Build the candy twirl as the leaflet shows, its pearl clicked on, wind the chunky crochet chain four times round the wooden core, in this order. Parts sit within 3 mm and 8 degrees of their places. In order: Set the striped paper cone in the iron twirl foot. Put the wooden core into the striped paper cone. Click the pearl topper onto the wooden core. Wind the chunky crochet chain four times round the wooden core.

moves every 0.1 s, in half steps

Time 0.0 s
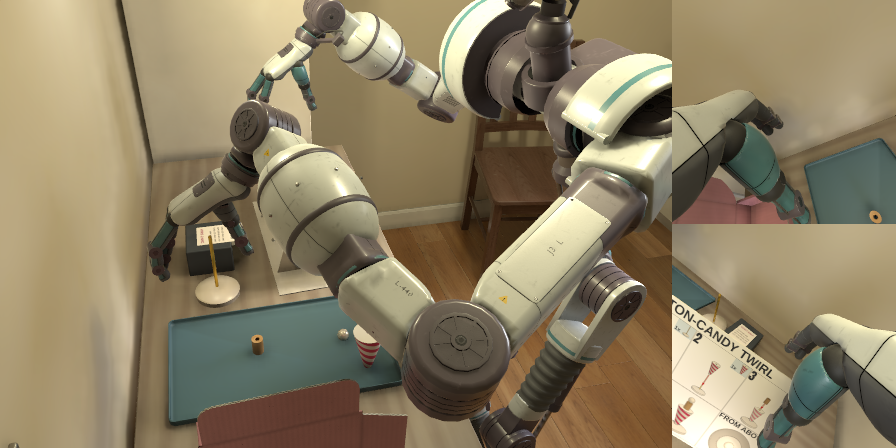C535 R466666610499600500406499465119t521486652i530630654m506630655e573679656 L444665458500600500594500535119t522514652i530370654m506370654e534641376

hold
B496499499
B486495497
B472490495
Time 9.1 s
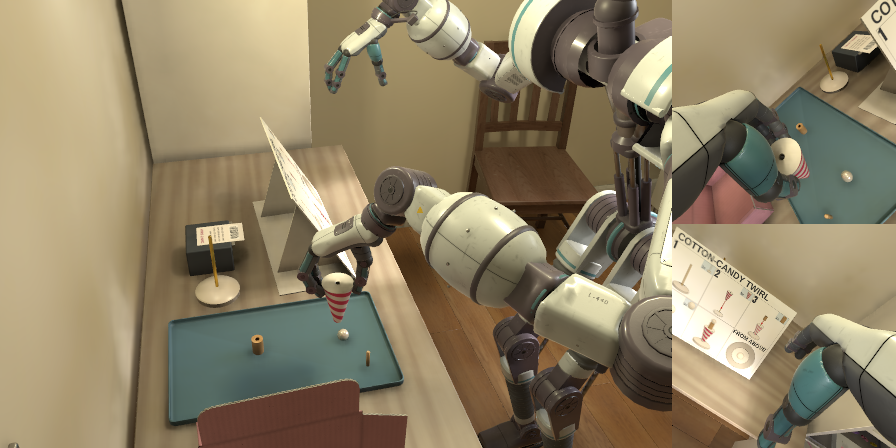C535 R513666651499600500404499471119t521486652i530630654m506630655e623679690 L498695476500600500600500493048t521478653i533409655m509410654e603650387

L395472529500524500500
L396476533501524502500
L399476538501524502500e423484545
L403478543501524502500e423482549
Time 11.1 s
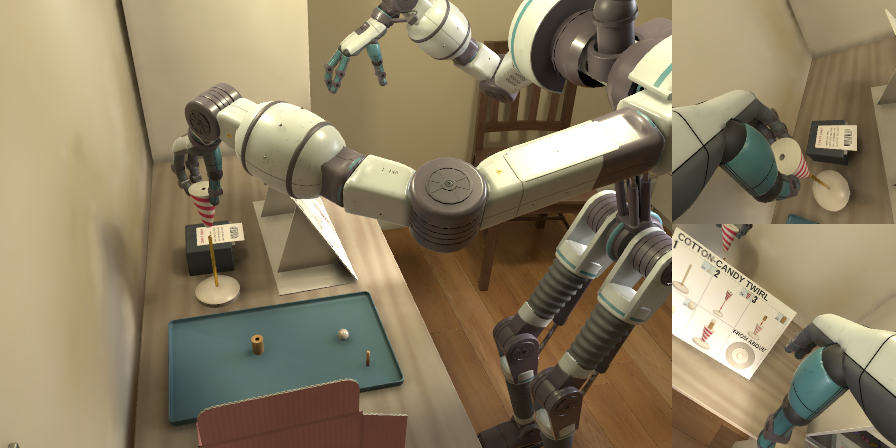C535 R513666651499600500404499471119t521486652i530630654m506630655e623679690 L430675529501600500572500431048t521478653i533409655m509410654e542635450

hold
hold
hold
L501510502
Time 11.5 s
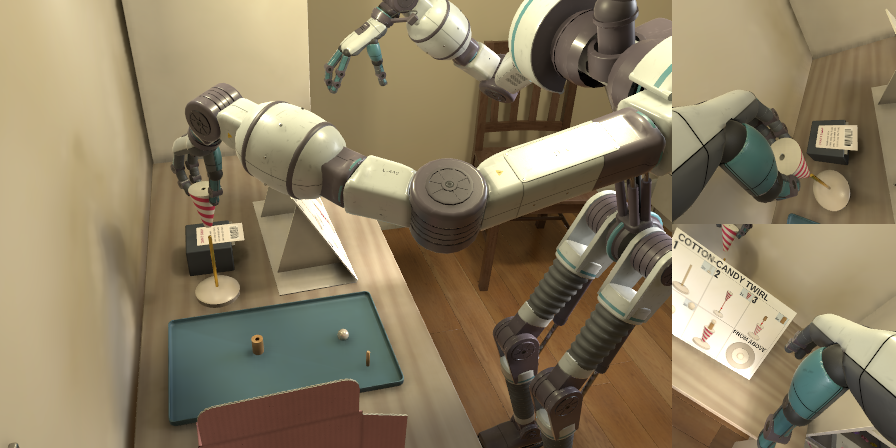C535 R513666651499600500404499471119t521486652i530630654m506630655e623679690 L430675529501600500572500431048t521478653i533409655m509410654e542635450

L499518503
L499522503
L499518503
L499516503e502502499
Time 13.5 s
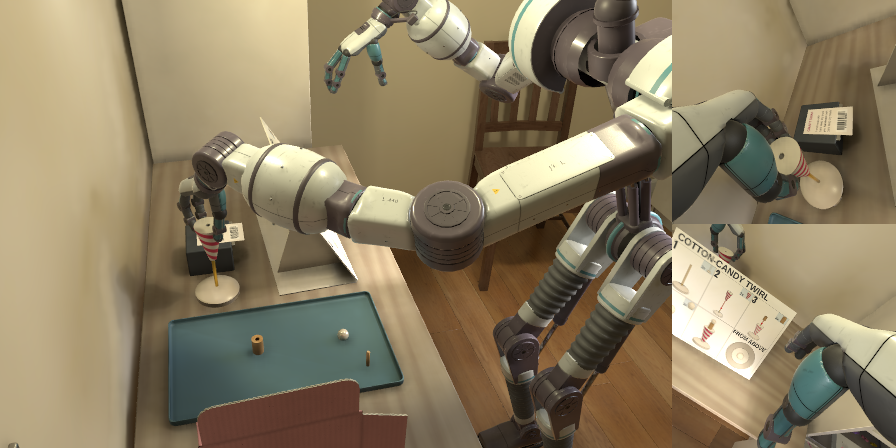C535 R513666651499600500404499471119t521486652i530630654m506630655e623679690 L429702529501600501572500431047t520477653i534409655m509409655e544647453

L500574500498500501500e506528508
L501560497e506524508
L501548497t501496499i500504499e506522508
L501538497e505516507
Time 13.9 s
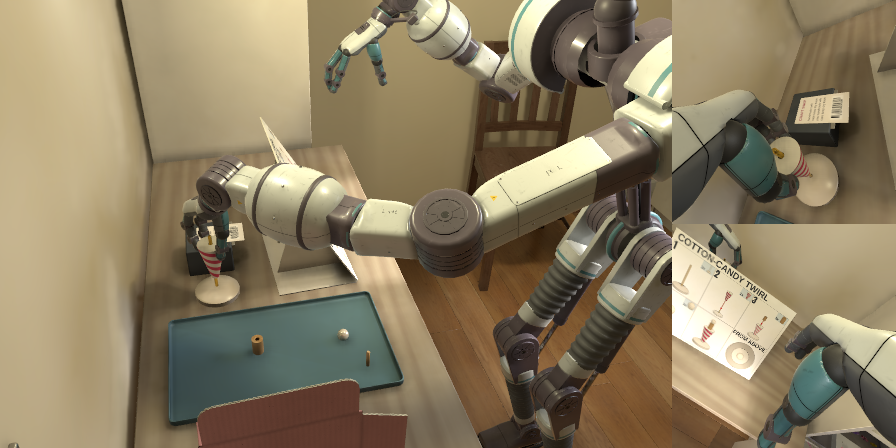C535 R513666651499600500404499471119t521486652i530630654m506630655e623679690 L429713529501600500572500431047t521476653i534408655m509409655e545652456

L501534497
L499526498
L501522497t501497500i499504500
L501514497t500499500i500501500m500501500
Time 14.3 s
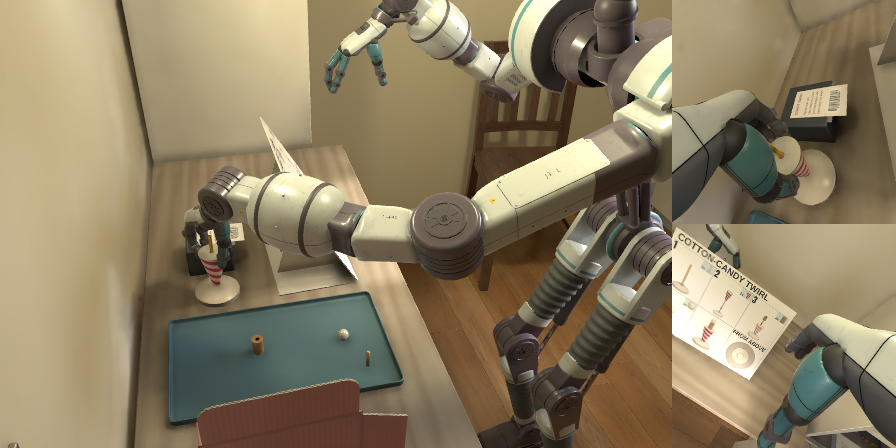C535 R513666651499600500404499471119t521486652i530630654m506630655e623679690 L429718529501600500573500431047t521476653i534408655m509409655e546655457

Lt499500500i500499500m500499500
Lt500501500
Lt500501500i500499500m500499500
Lt500502500m500499500
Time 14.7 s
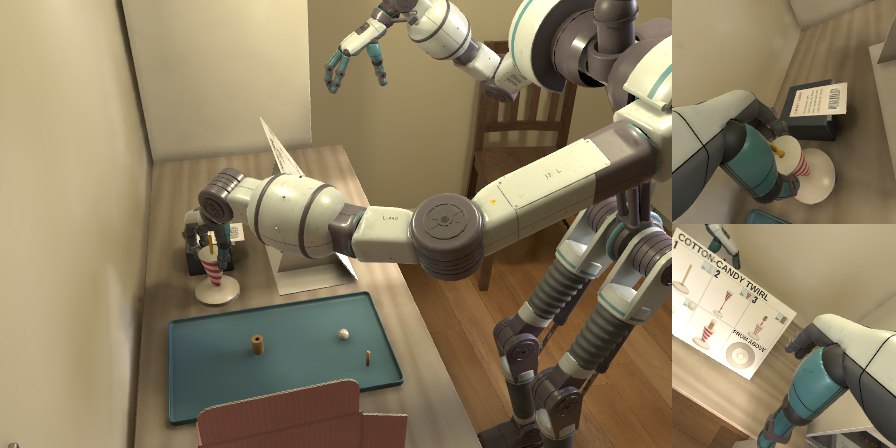C535 R513666651499600500404499471119t521486652i530630654m506630655e623679690 L429719529501600500573500431050t521477653i535406655m509407655e546655457

Lt500504500i500498500m500497500
Lt500507500i499493499m500491499
Li499492499
Li499496500m500495500
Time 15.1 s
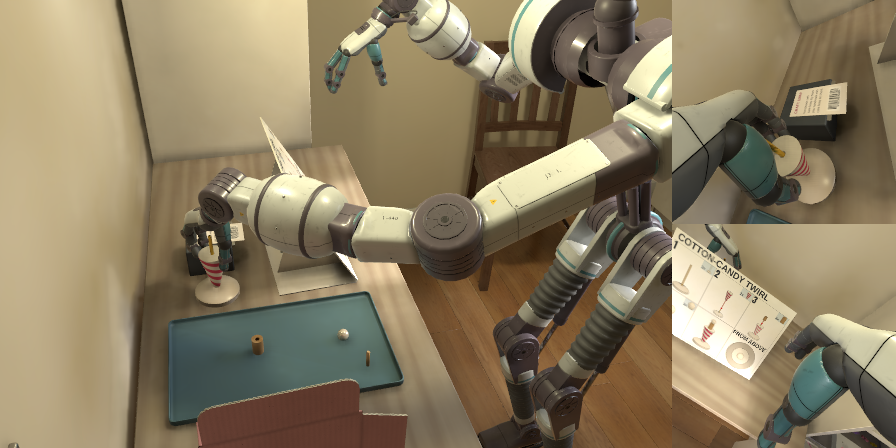C535 R513666651499600500404499471119t521486652i530630654m506630655e623679690 L429719529501600500573500431064t521483653i534399654m509399654e546655457

hold
hold
Lt500501501
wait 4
L500468500
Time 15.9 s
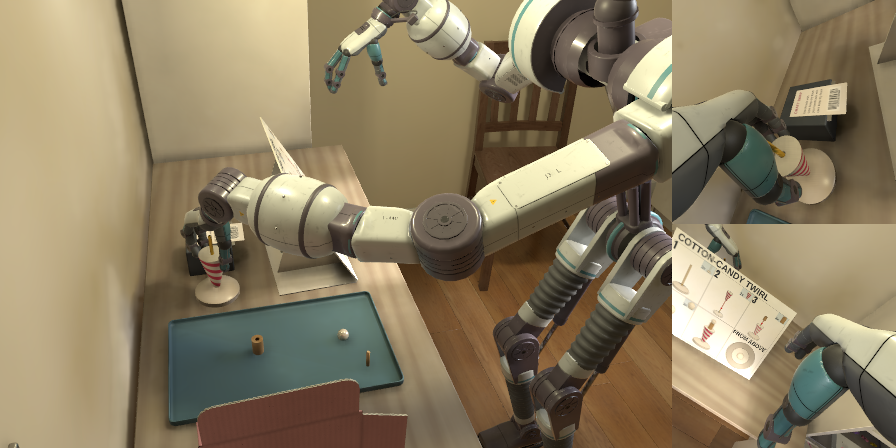C535 R513666651499600500404499471119t521486652i530630654m506630655e623679690 L429719529501600500573500431066t521485654i534399655m509399655e546655457

L500436500
L497406499
L503402497t500499500i500502500m500502500e492452477
L511402484t500495500i500505500m500505500e498454461
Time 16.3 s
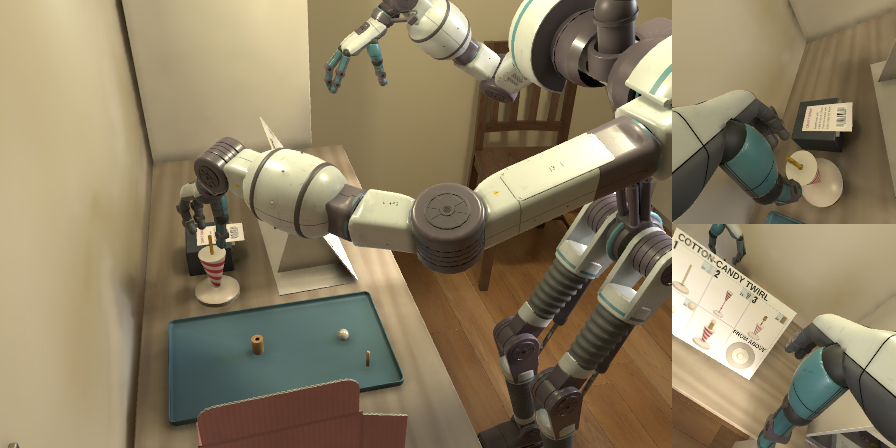C535 R513666651499600500404499471119t521486652i530630654m506630655e623679690 L430699528500600500573500431064t521485654i534400655m509400655e545648453

L520422467500498500500t500492500m500505500e510466448
L534478443502496499500t500496500i500505500m500505500e527500431
L544526426502494499500t500496500i500505500m500505500e542524422
L551562418501494497500t500496500i500505500m500505500e552540420
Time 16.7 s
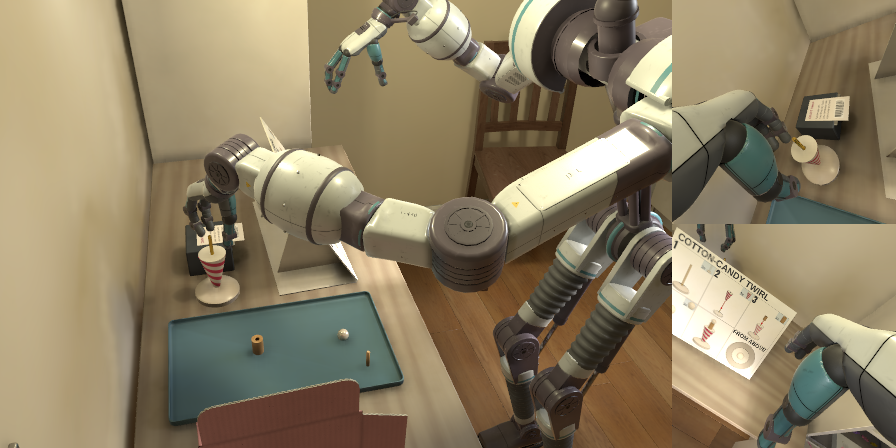C535 R513666651499600500404499471119t521486652i530630654m506630655e623679690 L437697516500600500575500434051t521478654i534407655m509407655e550646440

L550562419500494500500t501496499i500502499m500501499e554538424
L549560422500496500500t500500499i500501500m500501500e556536429
L549564424500496500500t500500499i500501500e559534435
L549560422500494500500t500497500i500503500m500503500
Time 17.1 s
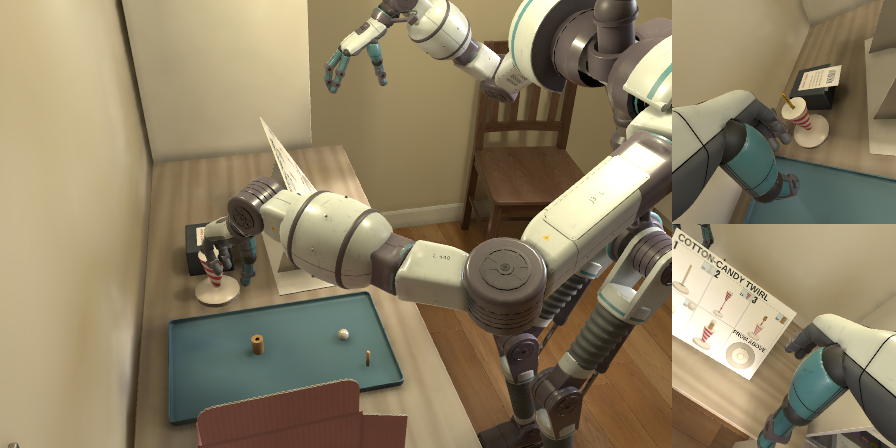C535 R513666651499600500404499471119t521486652i530630654m506630655e623679690 L447710500499600500577501436047t521476653i533409655m509408655e562654424

L549560422499494498500t500500501i500501500m500501500
L547556427501496497500t500499500i500501500m500501500
L540548437502496499500t500501500i500499500m500499500
L532540449500496500500i500499500
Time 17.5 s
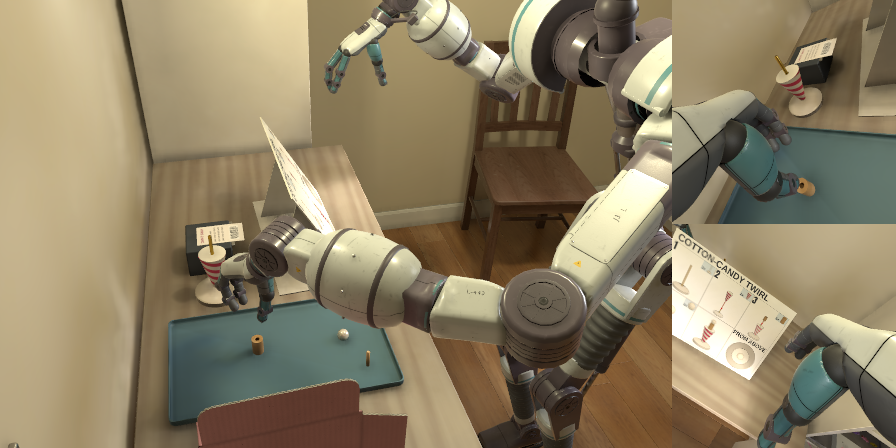C535 R513666651499600500404499471119t521486652i530630654m506630655e623679690 L456721486499600501579501439045t521475653i533410655m509409654e574660413

L526534460e532508473
L514520476
hold
L501500502
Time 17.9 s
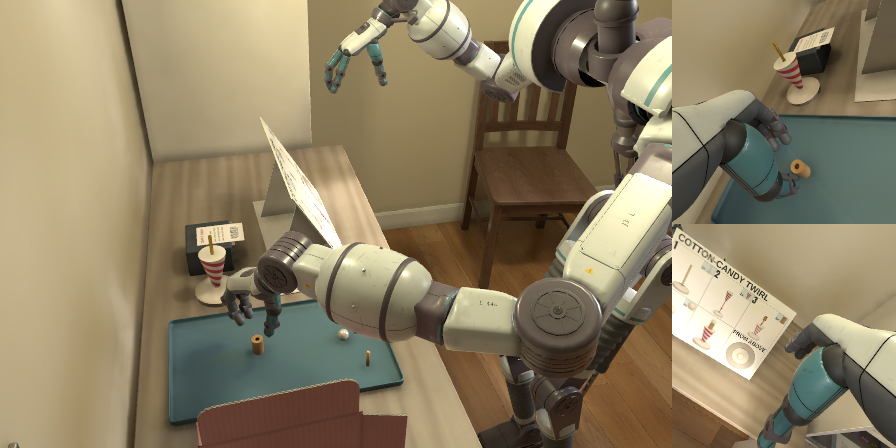C535 R513666651499600500404499471119t521486652i530630654m506630655e623679690 L459724481500600500580501440046t521475653i534409655m509409654e578661410

hold
L501504502
L498526505500498500500
L497552508
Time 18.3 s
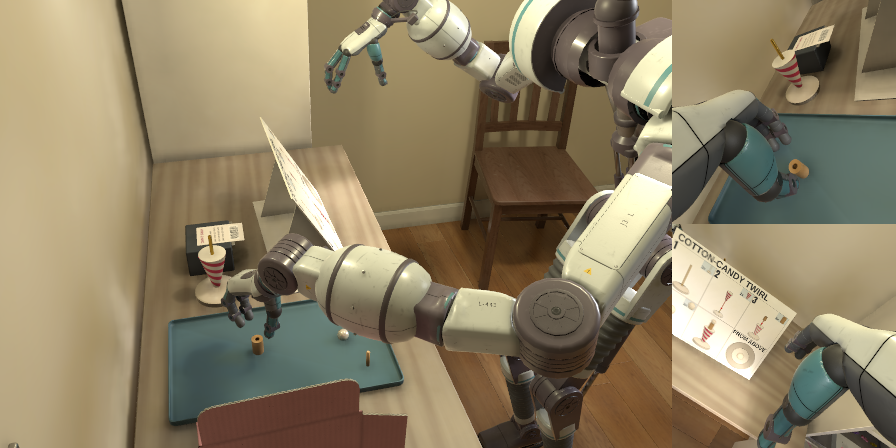C535 R513666651499600500404499471119t521486652i530630654m506630655e623679690 L459727482500600500580500440046t521475653i533409655m509409654e578662410

L499560507
L498550501
L497538499
L500532500
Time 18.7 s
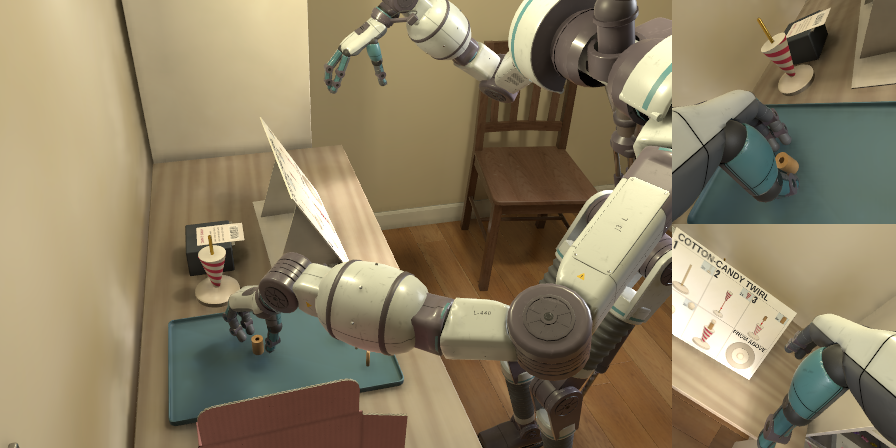C535 R513666651499600500404499471119t521486652i530630654m506630655e623679690 L458738483500600500580500440046t521475653i533409655m509409654e578667414

L501516502
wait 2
Lt500499500i500501500m500502500
Lt500496500i500505500m500505500
hold
